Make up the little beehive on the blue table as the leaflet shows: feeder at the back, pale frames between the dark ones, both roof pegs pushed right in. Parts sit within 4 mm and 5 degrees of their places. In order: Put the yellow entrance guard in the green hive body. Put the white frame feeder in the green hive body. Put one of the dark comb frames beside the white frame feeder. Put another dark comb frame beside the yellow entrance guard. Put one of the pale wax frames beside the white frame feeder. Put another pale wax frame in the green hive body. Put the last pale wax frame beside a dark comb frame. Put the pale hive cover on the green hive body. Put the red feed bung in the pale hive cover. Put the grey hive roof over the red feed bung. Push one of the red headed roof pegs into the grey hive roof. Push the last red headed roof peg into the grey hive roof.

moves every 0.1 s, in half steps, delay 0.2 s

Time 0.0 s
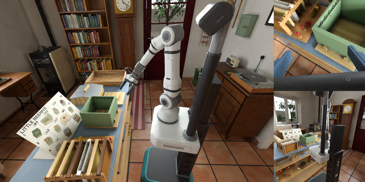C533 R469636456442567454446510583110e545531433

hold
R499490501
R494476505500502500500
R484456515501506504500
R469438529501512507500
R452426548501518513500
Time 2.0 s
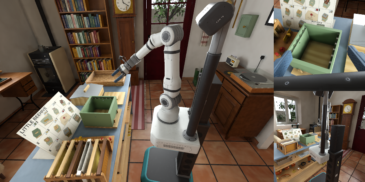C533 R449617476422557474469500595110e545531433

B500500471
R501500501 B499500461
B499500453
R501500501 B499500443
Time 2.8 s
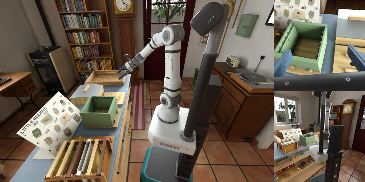C533 R460617494419558487484500599110e547531436

B499499400
R500500500 B498499394
B499497390
B499497383
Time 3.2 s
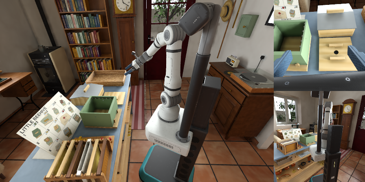C533 R475617511418557502503500600110e550531438

R501500504 B498497377
R503498497 B498496373
B500493374
B498495373
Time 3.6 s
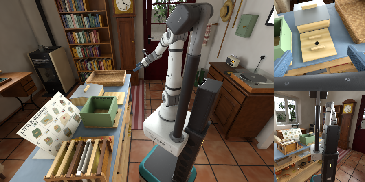C533 R502616532422557524529500596110e555531441

B497496370
B501491375
B500492380
B497497384
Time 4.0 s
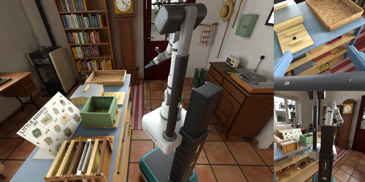C533 R531616545430557542552500586110e561531444

B499492388
B501488397
B496494402
B496493398
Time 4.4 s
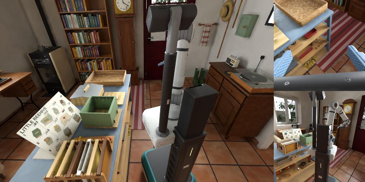C533 R565618552443558558572501570110e567531445

B498487408
R514510517 B495489412
B493492413
B496488419
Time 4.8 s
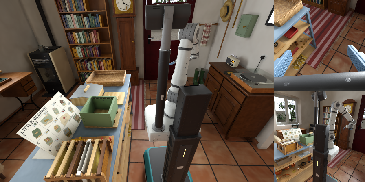C533 R593618549457558569585501552110e571531444

B496486422
B495489427
R487494493 B497488431
B499485440
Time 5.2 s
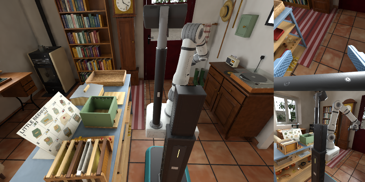C533 R611617541469558576593500537110e574531442

B499487448
R494498500 B499488456
B500486464
B501486472
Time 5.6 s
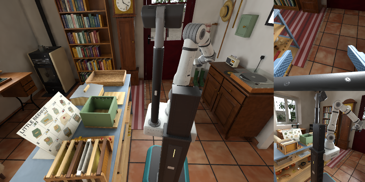C533 R623617535478557579596500527110e576531441

hold
R494498500 B507486487
R496500501500498500500 B517486491
B528487500
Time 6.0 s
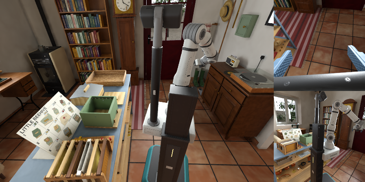C533 R629616532482557580597500523110e577531440

B538489513
B545490517
R501500501 B550491517
B552492517
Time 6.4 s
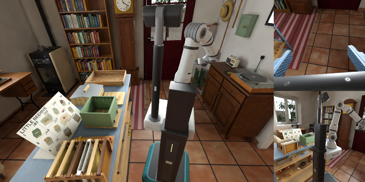C533 R637617542483557580598500520110e583531452

B552492518
B549493518
B543493518
B535494518
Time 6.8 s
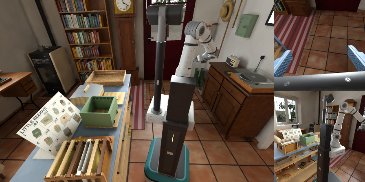C533 R643617561483558580598500520110e589531471

B526494519
B515494519
B507494521
B504495521
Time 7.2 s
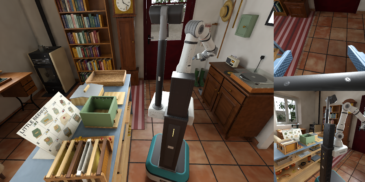C533 R646617571482558580598500521110e592531480

B506495524
B508495530
R500502503 B510495538
B512495548
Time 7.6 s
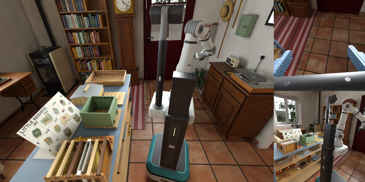C533 R643617574480558579597500524110e592531482

R499500501 B514496558
R499500501 B516496568
R499500501 B518497578
B520497588
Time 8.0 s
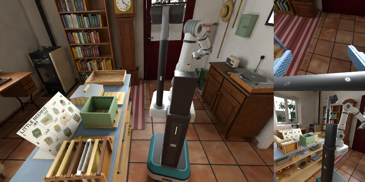C533 R635617584474558578595500531110e592531488

R497500500 B522499596
B523499605
B525500612
B528502618
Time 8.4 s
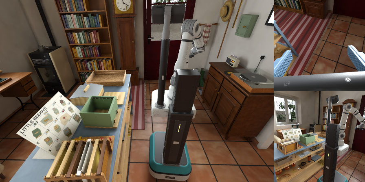C533 R618617598463558573589500545110e590531497

B529503623
B528502629
R506496495 B531506632
B533509627
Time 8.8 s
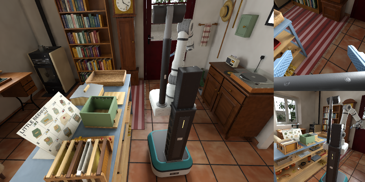C533 R591617613448557563577500563110e585531508

B530504621
B530505625
B534512616
B532509607
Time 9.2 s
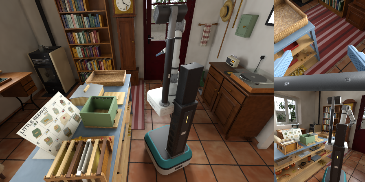C533 R544616622430557543552501585110e574531520

B530505605
B534511602
B535513592
R482506498 B529505579
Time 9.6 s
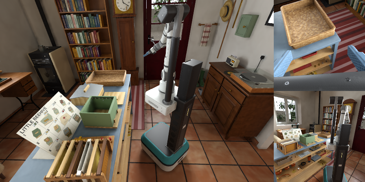C533 R499617618421558521526500597110e559531528

B529507589
B530513580
B527510582
B525507581
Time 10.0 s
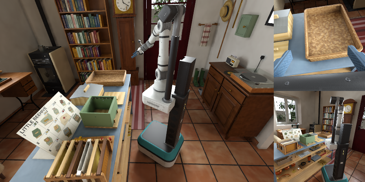C533 R470617608418558504505500600110e545531533

B527513573
B525513571
R490502495 B521509567
B521512564
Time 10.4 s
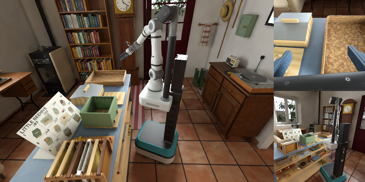C533 R441618591420558486483500599110e532531536

B519516555
B515513552
B513513550
B513517539
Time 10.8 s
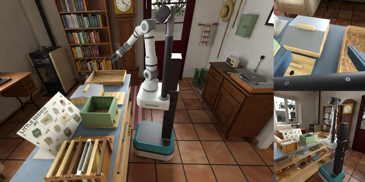C533 R423617574424558472465500594110e521531536

B510517535
B507515531
R511496512 B507517527
B506518520
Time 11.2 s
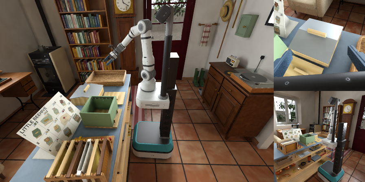C533 R414617564427557464456500590110e515531534

B503517516
B501517511
hold
hold
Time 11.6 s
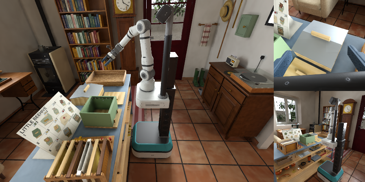C533 R411617561428557461453500588110e512531534

hold
hold
hold
hold
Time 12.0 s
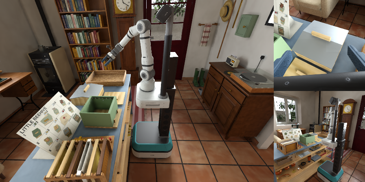C533 R410617560428558461453500588110e512531534

hold
hold
R501496499500500500460 B500500500
R499482493500498500460
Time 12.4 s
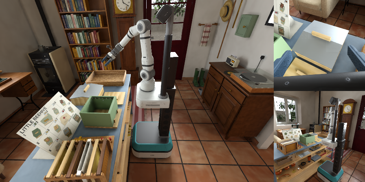C533 R411617560428558461453500588110e512531534

R498466477501496499460
R495460442502490496460
R489466403504482493460
R484486375506476492460
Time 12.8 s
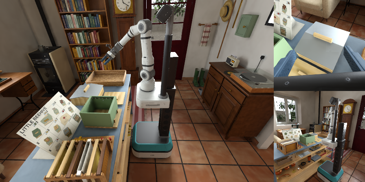C533 R410612555430559459450500587086e516531531

R483504362506472492468
R484518355506472492500
R483526357506472492500
R484534358507472493500
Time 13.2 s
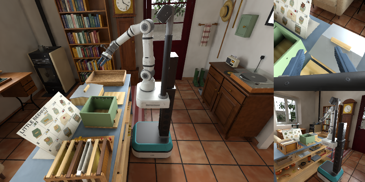C533 R407611529441564451436500577050e518531528

R484538361507472493500
R484542361507472493500
R484544361507472493500
R484548364506472495500
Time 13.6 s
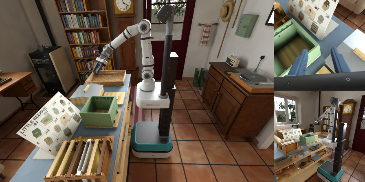C533 R403619497456571444421500562045e510531528

R484552364506472495500
R486554365507474496500
R484556367509474495500
R486558368509474495500
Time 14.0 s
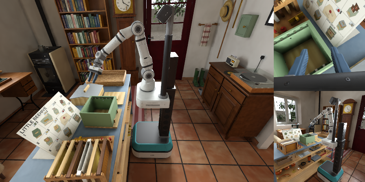C533 R400629471469575442411500546045e496534522

R484560369507474496500
R485564371509474497500
R485566374509474497500
R484568375509474497500
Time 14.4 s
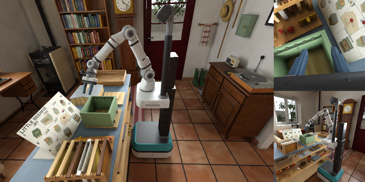C533 R397640448481579442405500532045e480541511

R482572376509476497500
R485576379508476500500
R487580381508476500500
R486586386508476500500
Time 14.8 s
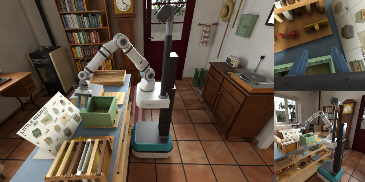C533 R394653423492583445401500515045e466554495

R485594393507478499500
R487600410506482500500
R489600430504486502500
R494584459
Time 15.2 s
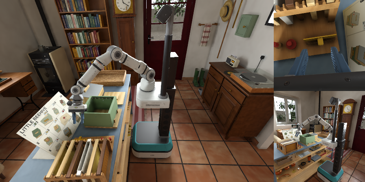C533 R391671402500586449400500500045e455572479

R498564483500496500500
R499534499
hold
hold
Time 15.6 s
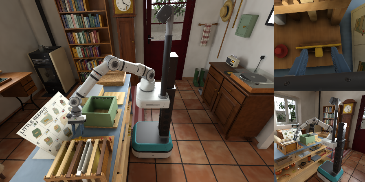C533 R390684397502587450400500496045e451583474

R501500501
hold
R501506499
R503516497
R504528496500502500500
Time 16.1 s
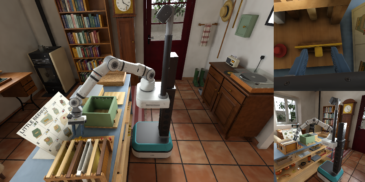C533 R390685397502586450400500496045e451583474

R504536499
R504538499
R501534499
R500522500
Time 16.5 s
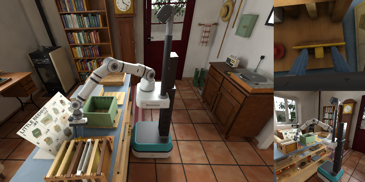C533 R391691396502587450400500497045e450586472

hold
hold
R500500500
R500500500500500500460
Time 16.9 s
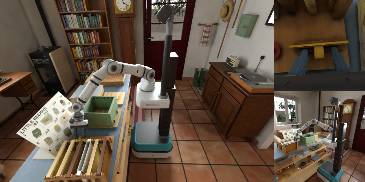C533 R391694396502587450400500497045e449588472

R500500500500500500460
R500498500500500500460
R500500500500500500463
hold
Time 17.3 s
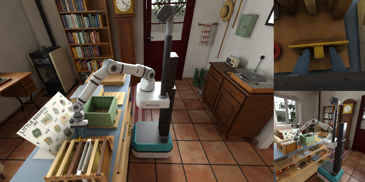C533 R391694396502587450400500497023e449588472

hold
hold
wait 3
R500482500
R501462501
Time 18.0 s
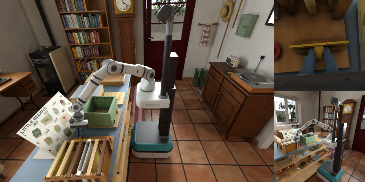C533 R391694396502586450400500497017e449588472

R503436509501498501500
R508420520500494500500
R517398542500480500500
R532386555500462500500
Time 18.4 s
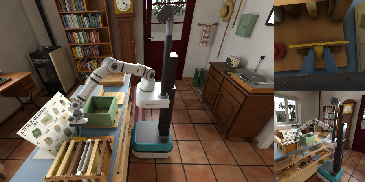C533 R391686397502587450400500496017e451581474

R548392559500444500500
R559404557501432499500
R564422553501426499500
R562432549501426499500
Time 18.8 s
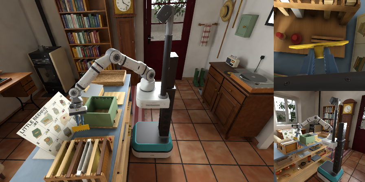C533 R398665407515587452405499468017e456568483

R562444546500426497500
R561452541500426497500
R560458540500426500500
R558462539500426500500
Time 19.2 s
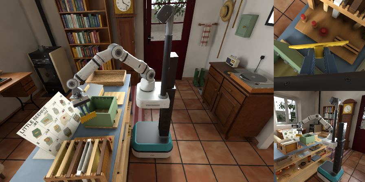C533 R411652417536587466432500427017e460563485

R558468539501426499500
R557472537501424499500
R554478534501424499500
R553480536500426500500
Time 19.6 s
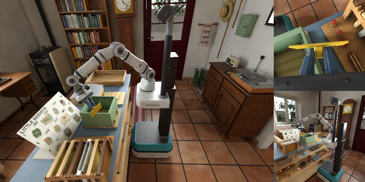C533 R423644426549587491482500402017e464561484

R551482534500426500500
R549484534501426499500
R546490531501426499500
R543494531501428499500
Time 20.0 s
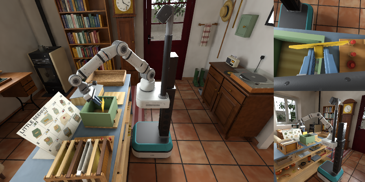C533 R432641432548587513527500404017e470557482

R543496531500428500500
R542498530500428500500
R542502527500426500500
R537504525500428500500
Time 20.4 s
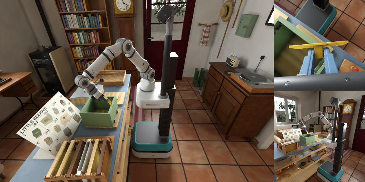C533 R441640438536587535570500429017e479552481

R536506524500428500500
R535510525500428500500
R535516522500428500500
R531518521500428500500
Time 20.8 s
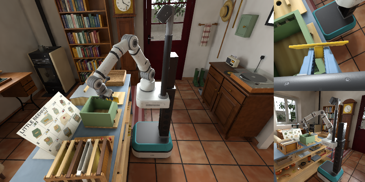C533 R448641443514587548596500472017e489547482

R529520519500428500500
R528522518500428500500
R529528516500428500500
R526532516499428501500
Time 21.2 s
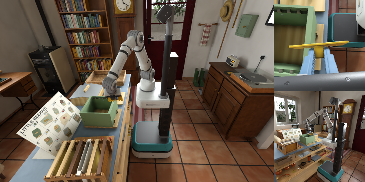C533 R455645447489587549598500522017e499542487

R524536513499428501500
R521540513500428500500
R517548512500428500500
R511554512500428500500
